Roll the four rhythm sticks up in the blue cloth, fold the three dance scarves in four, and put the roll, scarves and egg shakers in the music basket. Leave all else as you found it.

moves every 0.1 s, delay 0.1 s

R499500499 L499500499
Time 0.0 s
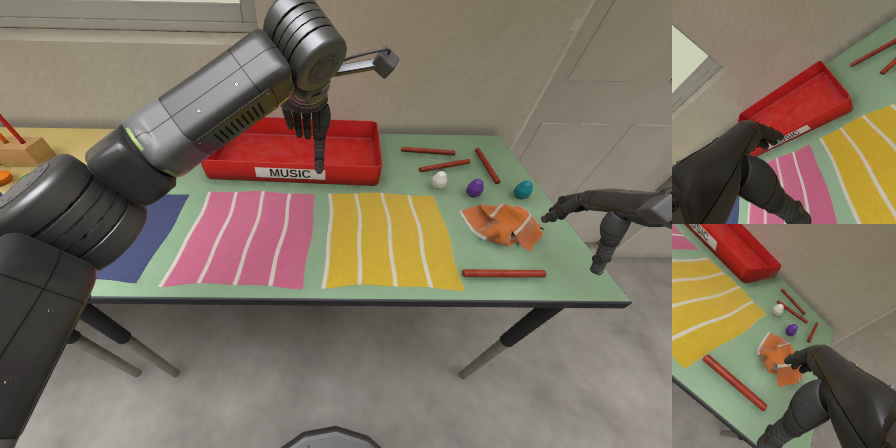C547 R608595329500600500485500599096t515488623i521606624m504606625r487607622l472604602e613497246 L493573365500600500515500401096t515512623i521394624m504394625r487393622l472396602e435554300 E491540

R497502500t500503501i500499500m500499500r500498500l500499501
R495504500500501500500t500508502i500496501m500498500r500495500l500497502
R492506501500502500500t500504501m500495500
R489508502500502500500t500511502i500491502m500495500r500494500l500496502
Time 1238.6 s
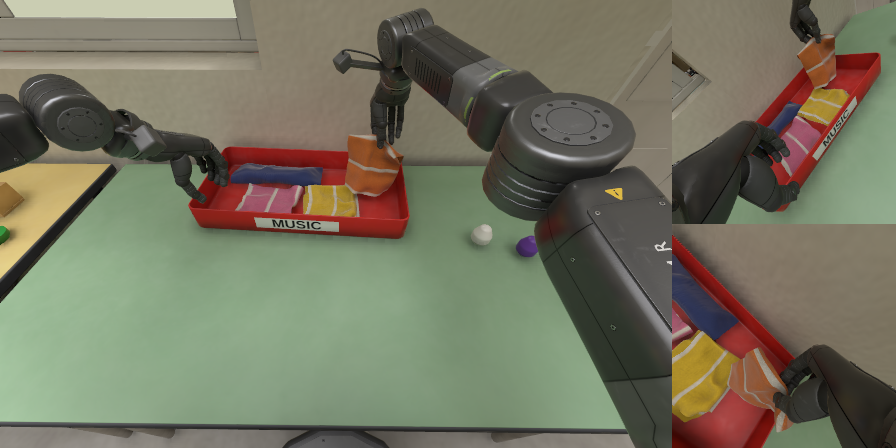C547 R526587393506597476495524597001t516540623i521556625m504556625r487551622l473554609e553542308 L441587352508600502453505412035t515478624i521428625m504428625r487427622l473425609e377540269 E500540

hold
hold
hold
hold
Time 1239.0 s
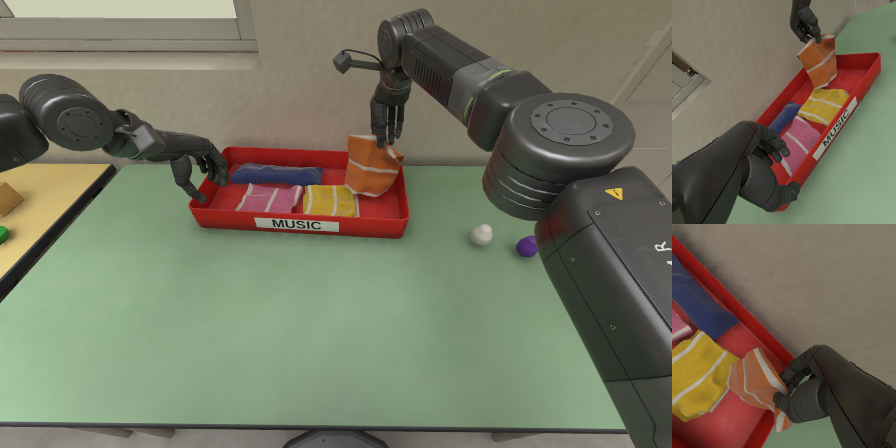C547 R526587393506597476495524597001t516540623i521556625m504556625r487551622l473554609e553542308 L441587352508600502453505412035t515478624i521428625m504428625r487427622l473425609e377540269 E500540

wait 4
R501500501501500500500
R501500503502500500500
R500500505503500500500
R500501506504500500500
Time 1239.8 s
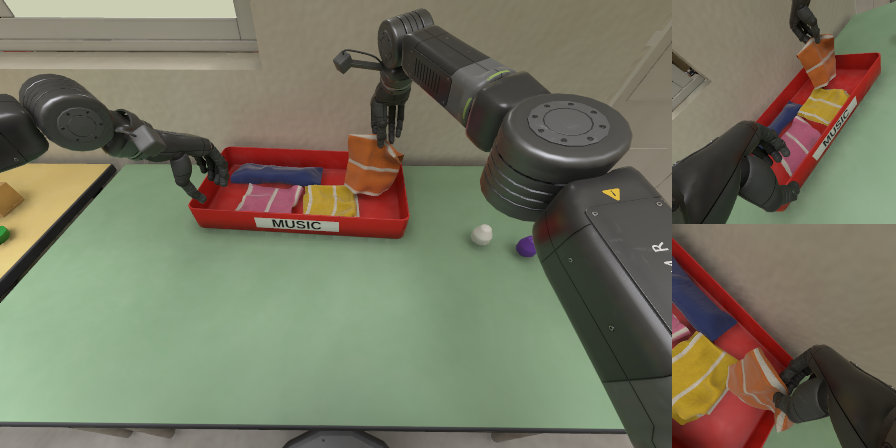C547 R526587395506597478495523597001t516540623i521556625m504556625r487551622l473554609e553542308 L441587352508600502453505412035t515478624i521428625m504428625r487427622l473425609e377540269 E500540

R500501507505500500500
R501501507505500500500
R501502507505500501500
R501502507505500501500
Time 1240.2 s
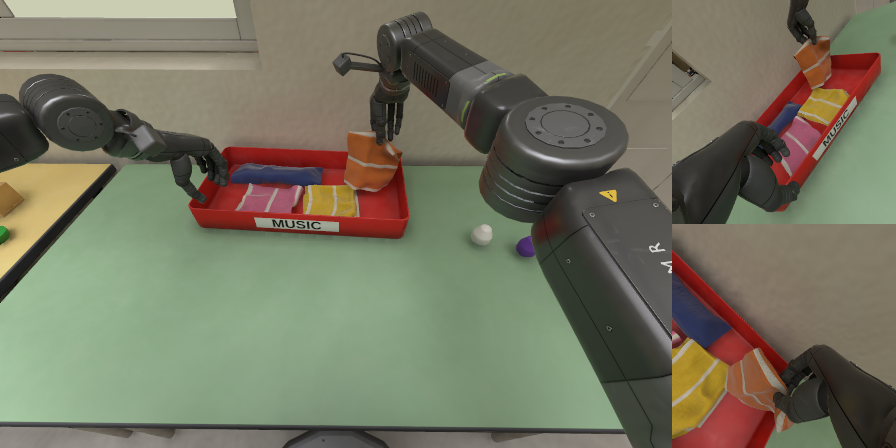C547 R526587398506599484495516598001t516540623i521556625m504556625r487551622l473554609e553543308 L441587352508600502453505412035t515478624i521428625m504428625r487427622l473425609e377540269 E500540

R501502506505500500500
R500502506504500500500
R500503505504500500500
R500504505503500500500
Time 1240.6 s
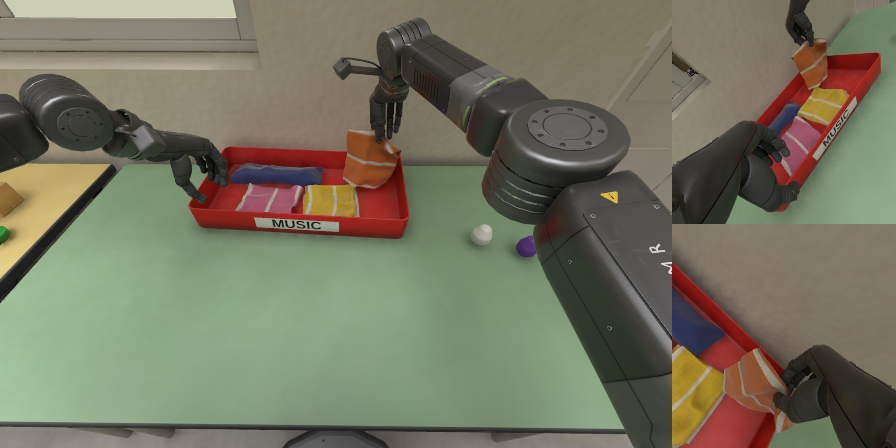C547 R526588401505599490495510599001t516540623i521556625m504556625r487551622l473554609e554544309 L441587352508600502453505412035t515478624i521428625m504428625r487427622l473425609e377540269 E500540

R501504505503500500500
R501505505503500501500
R501505504503500501500
R501505504503500500500
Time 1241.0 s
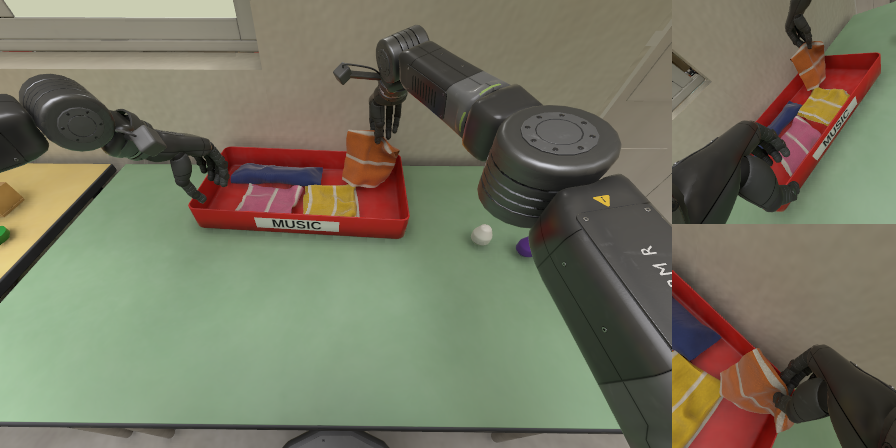C547 R526590404505600494495506600001t516540623i521556625m504556625r487551622l473554609e553545309 L441587352508600502453505412035t515478624i521428625m504428625r487427622l473425609e377540269 E500540

R500505504503500500500
R500505503503500500500
R501505502
R501504501502500500500
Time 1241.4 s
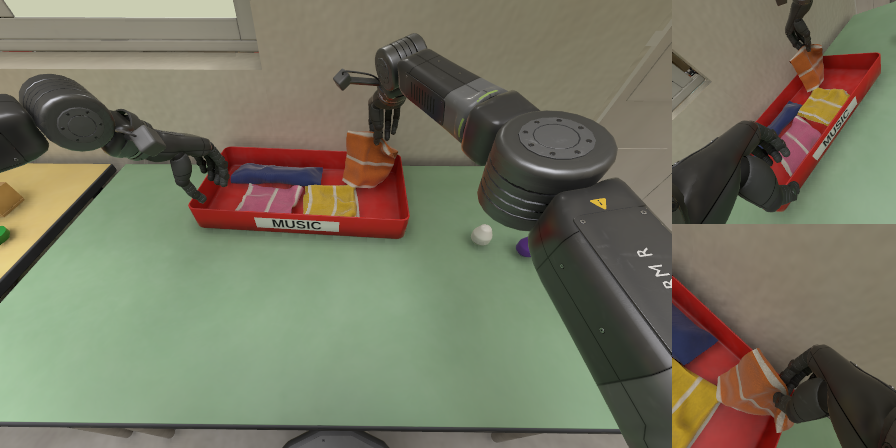C547 R526592406505600498495503600001t516540623i521556625m504556625r487551622l473554609e554546309 L441587352508600502453505412035t515478624i521428625m504428625r487427622l473425609e377540269 E500540

hold
hold
hold
hold
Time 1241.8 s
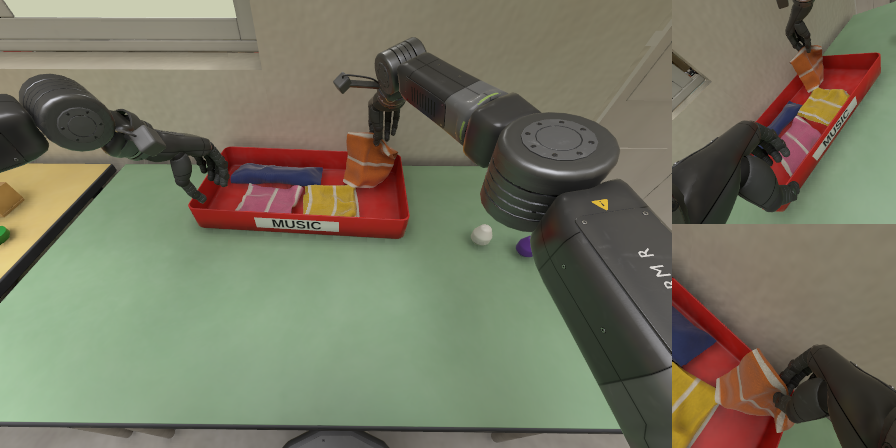C547 R526593406505600499495501600001t516540623i521556625m504556625r487551622l473554609e555547309 L441587352508600502453505412035t515478624i521428625m504428625r487427622l473425609e377540269 E500540

hold
hold
hold
R500503499
R500506498
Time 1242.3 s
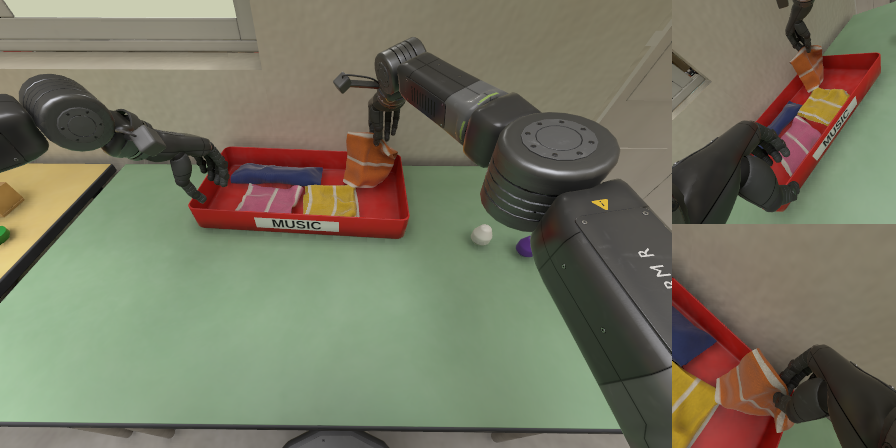C547 R526593406505600499495501600001t516540623i521556625m504556625r487551622l473554609e555547309 L441587352508600502453505412035t515478624i521428625m504428625r487427622l473425609e377540269 E500540

R499509498499500500500
R500510497
R499511496499501500500e502500499
R500511495
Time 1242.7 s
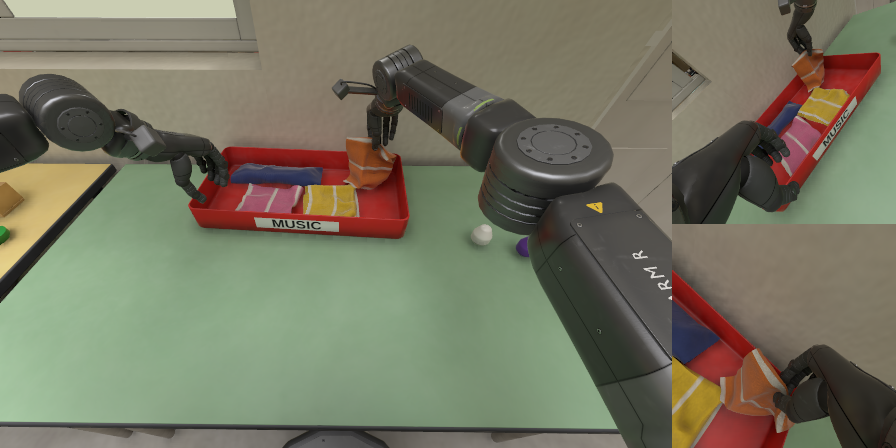C547 R525596405505600498495502600001t516540623i521556625m504556625r487551622l473554609e555548309 L441587352508600502453505412035t515478624i521428625m504428625r487427622l473425609e377540269 E500540

R499509493499501500500
R499509491499501500500
R500509490499501500500
R500510489499501500500
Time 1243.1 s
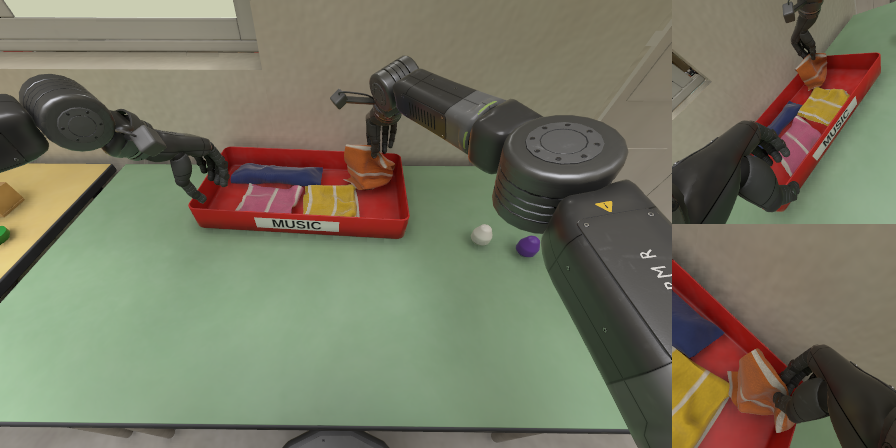C547 R525600403505600497496504600001t516540623i521556625m504556625r487551622l473554609e558548309 L441587352508600502453505412035t515478624i521428625m504428625r487427622l473425609e377540269 E500540

R500510488499501500500
R499510488499501500500
R500509488499501500500
R500508489
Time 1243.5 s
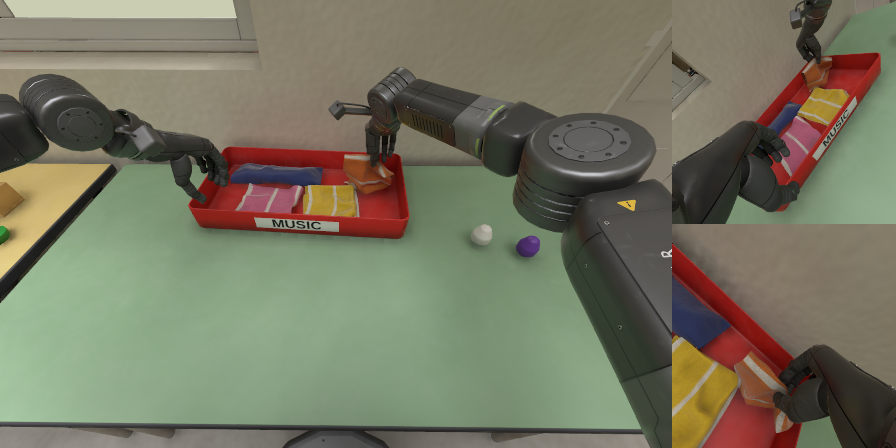C547 R525604399505600495498505600001t516540623i521556625m504556625r487551622l473554609e563547309 L441587352508600502453505412035t515478624i521428625m504428625r487427622l473425609e377540269 E500540

R501507490
R500505492
R500503495
hold
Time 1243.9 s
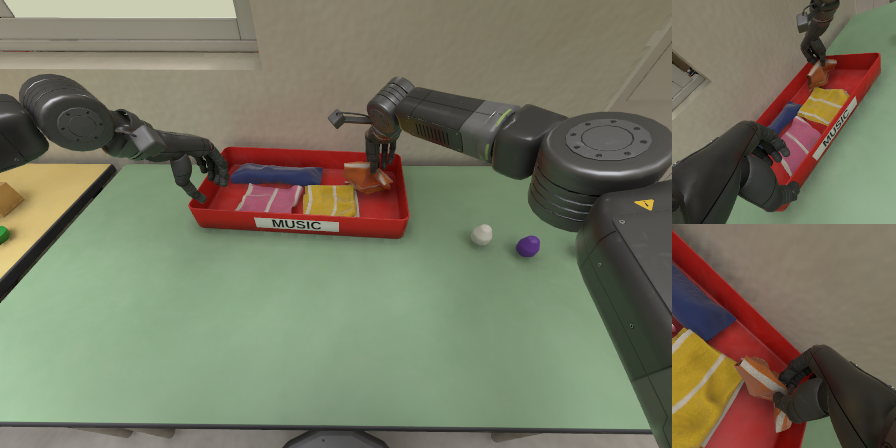C547 R524607395505600495498505600001t516540623i521556625m504556625r487551622l473554609e567546309 L441587352508600502453505412035t515478624i521428625m504428625r487427622l473425609e377540269 E500540

hold
R501502497
R500504494501501500500
R500506491502501500500
R500507488503500500500
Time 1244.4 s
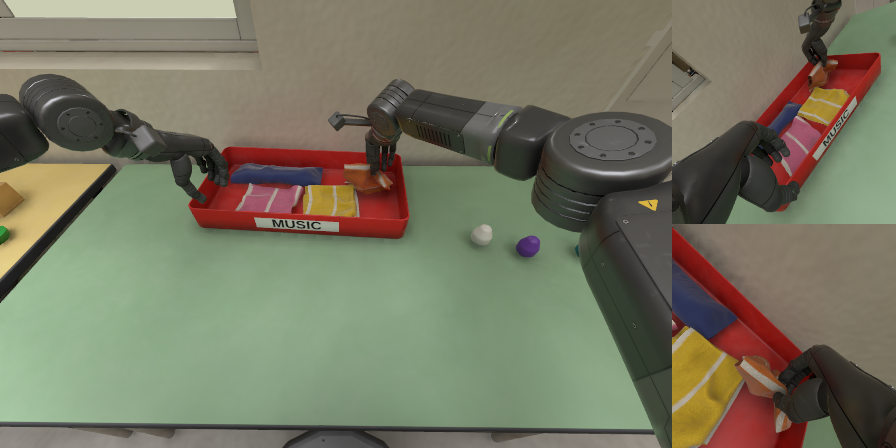C547 R524608394505600495499505600001t516540623i521556625m504556625r487551622l473554609e569546308 L441587352508600502453505412035t515478624i521428625m504428625r487427622l473425609e377540269 E500540

R501507487503500500500
R500507487502500500500
R500508487502500500500e509494497
R500508487503500501500
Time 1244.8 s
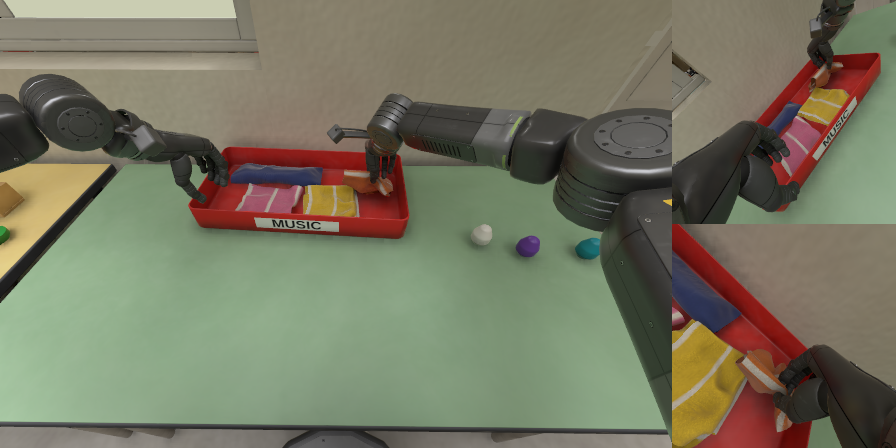C547 R524610390506600499499501600001t516540623i521556625m504556625r487551622l473554609e574545307 L441587352508600502453505412035t515478624i521428625m504428625r487427622l473425609e377540269 E500540

R501508487503500500500
R500508487503500500500
R500508487503500500500
R500508488503500500500
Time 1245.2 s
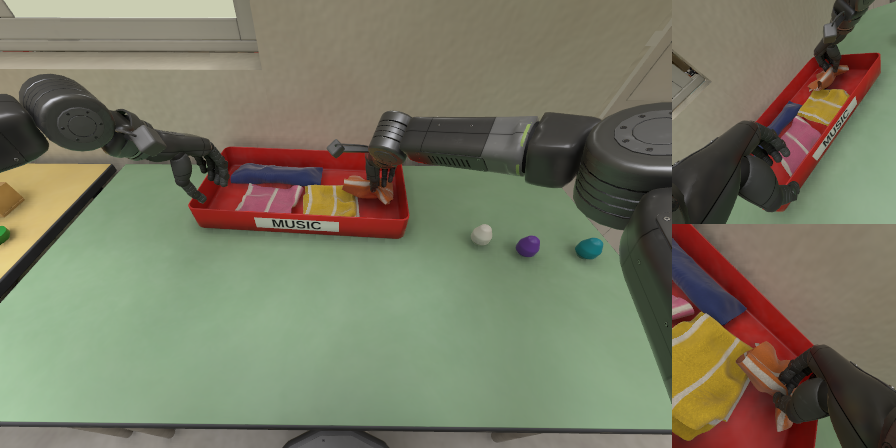C547 R524614385505600503499497600001t516540623i521556625m504556625r487551622l473554609e577543306 L441587352508600502453505412035t515478624i521428625m504428625r487427622l473425609e377540269 E500540

R500506489502500500500
R500505492502500500500
hold
hold
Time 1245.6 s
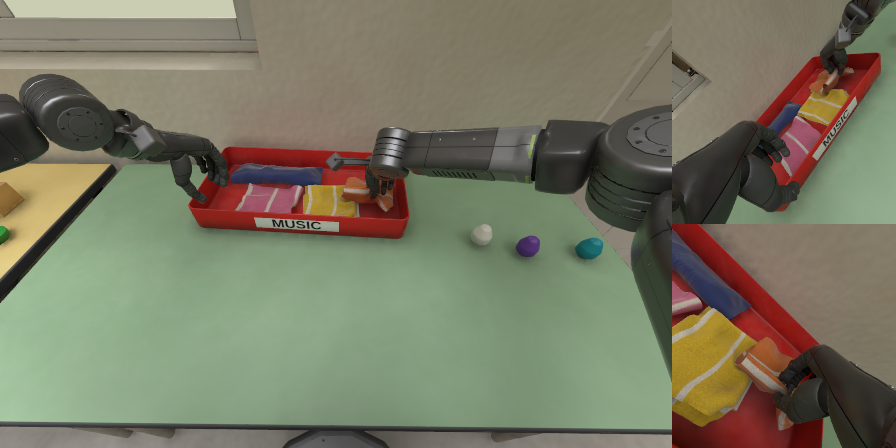C547 R524616381505600506499494600001t516540623i521556625m504556625r487551622l473554609e580543306 L441587352508600502453505412035t515478624i521428625m504428625r487427622l473425609e377540269 E500540

R500500499
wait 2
R500502496
R500504494501500501500
R500506492502500501500
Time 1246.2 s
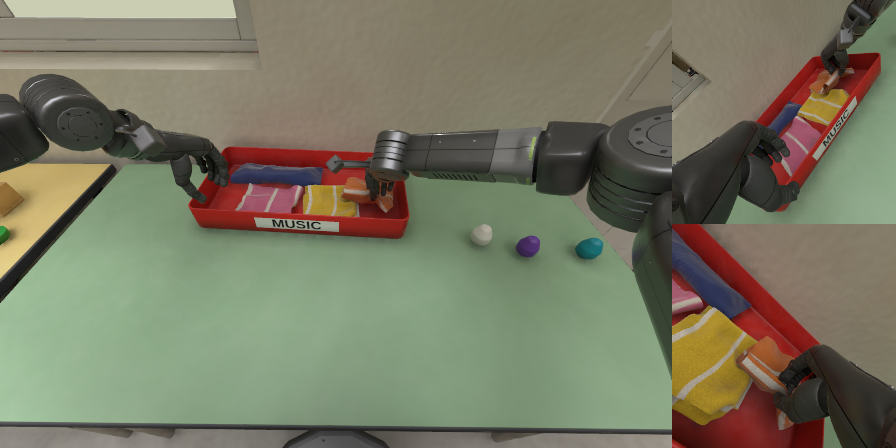C547 R524616381505600507499493600001t516540623i521556625m504556625r487551622l473554609e580543306 L441587352508600502453505412035t515478624i521428625m504428625r487427622l473425609e377540269 E500540

R500507490
R500508490502499500500
R500508491502499500500e503500499
R500508492502500500500
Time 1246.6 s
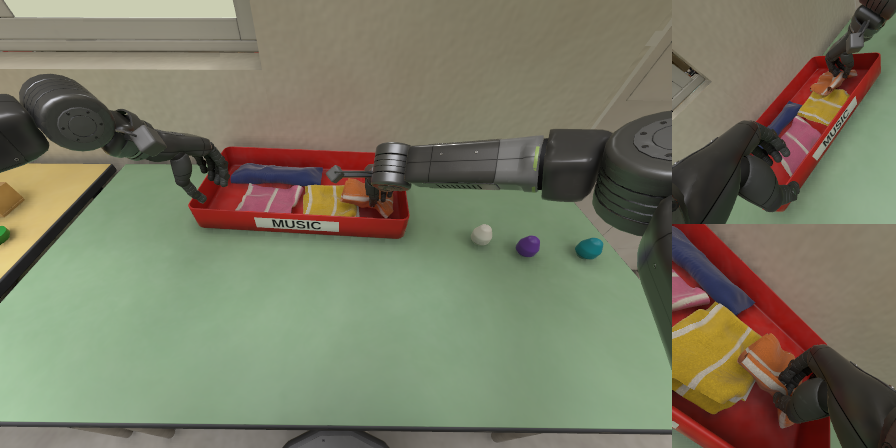C547 R524619377504599509498491600001t516540623i521556625m504556625r487551622l473554609e582544305 L441587352508600502453505412035t515478624i521428625m504428625r487427622l473425609e377540269 E500540

R500507493
R500508493501500500500
R500508494
R500507495501500500500
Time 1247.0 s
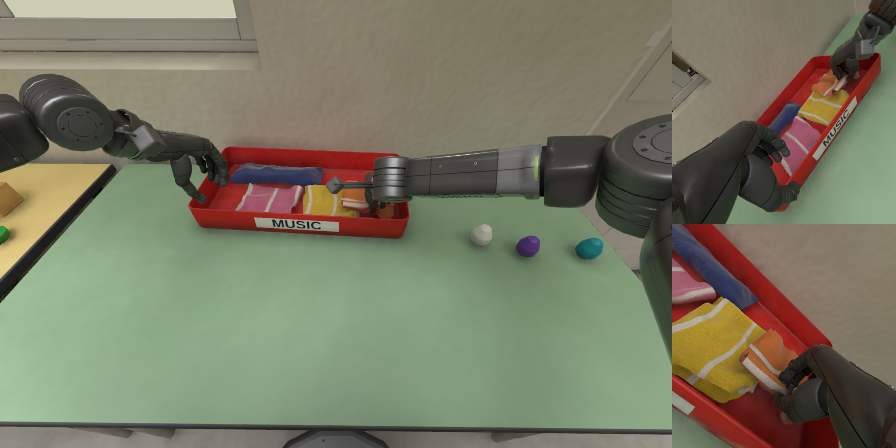C547 R523622375504599511498489599001t516540623i521556625m504556625r487551622l473554609e583545305 L441587352508600502453505412035t515478624i521428625m504428625r487427622l473425609e377540269 E500540

R500505496
hold
hold
hold
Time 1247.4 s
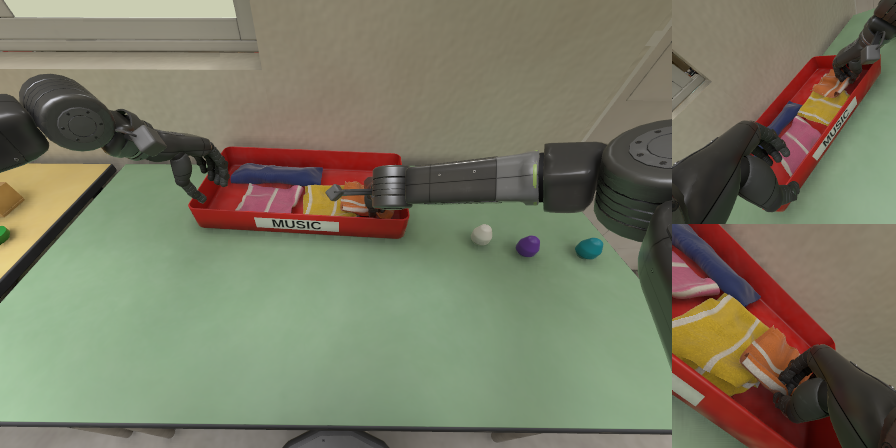C547 R523624374505599512498488599001t516540623i521556625m504556625r487551622l473554609e583546305 L441587352508600502453505412035t515478624i521428625m504428625r487427622l473425609e377540269 E500540

hold
R500500499498500500500t500503499m500499500
R500500498495500500500t499500500i500499500m500501500r500503500l500503500
R500500497493500500500t499494500i500504500m500505500r500508500l500505500
R501500497493501500500t499495501m500503500r500508500l501506499
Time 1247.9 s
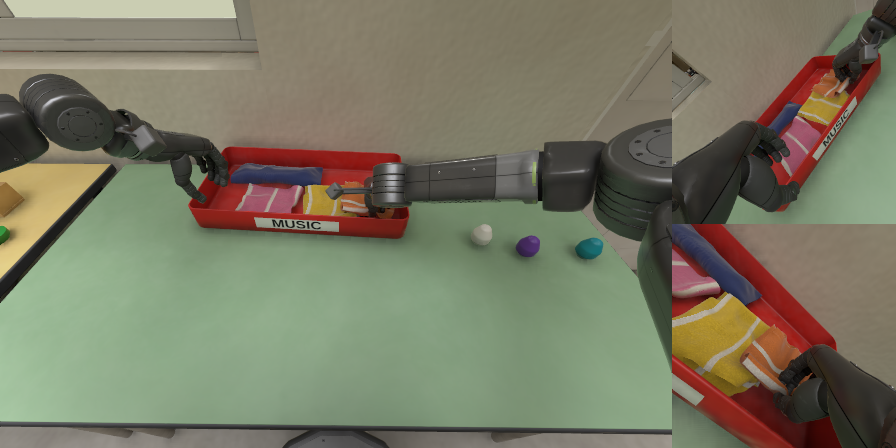C547 R523624373505599509498491600001t516539624i521556625m504556625r487552622l473554609e583546305 L441587352508600502453505412035t515478624i521428625m504428625r487427622l473425609e377540269 E500540

R501500497493501500500t500490500i500509500m500507500r500509500l501507500
R501500497493500500500t500496501i500504501m500503501r500505500l500507500
R501500497493500500500t500493500i500507500m500507500r500508500l500509500e495496501
R500500497493500500500t500497500i500502500m500503500r500504500l499505500
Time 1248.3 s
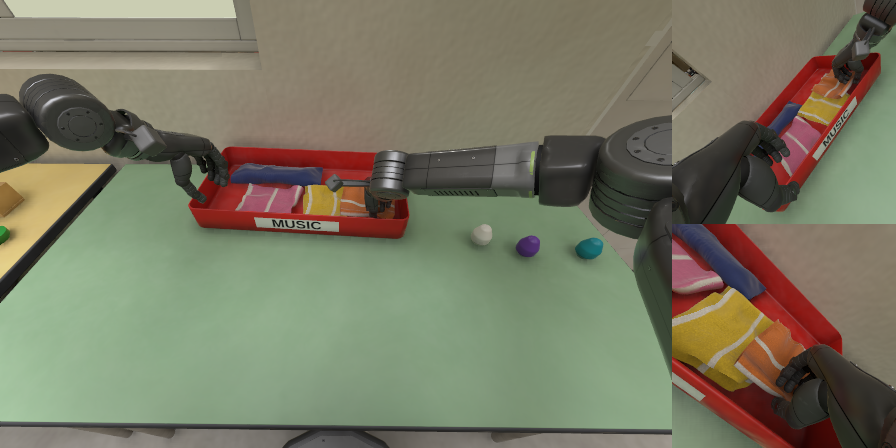C547 R523624372505600499499501600016t515531624i521563625m504562625r487562622l473562609e582546305 L441587352508600502453505412035t515478624i521428625m504428625r487427622l473425609e377540269 E500540

R500500497493500500500t500494500i500506500m500506500r500507500l499507500
R500500497493500500500t500498500i500502500m500502500r500502500l500502500
R501500497493501500500t500494500i500506500m500506500r500506500l500507500
R500500497494501500500
